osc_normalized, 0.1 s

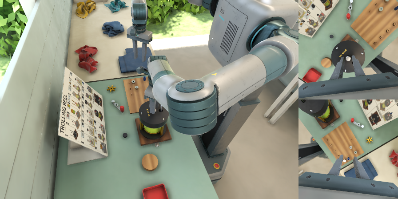R 455 -229 249, 0 0 -100, 75 -66 0, 42. L 451 101 185, 0 0 -100, -63 -77 0, 31. Base. Camera 626 639 874, -18 -65 -74, -97 23 3

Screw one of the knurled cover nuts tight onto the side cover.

[0.020, -0.004, -0.128, -0.001, -0.008, 0.253, 0.35, 0.002, 0.028, 0.130, 0.000, 0.000, 0.000, 0.52, 0.000, 0.000, 0.000]
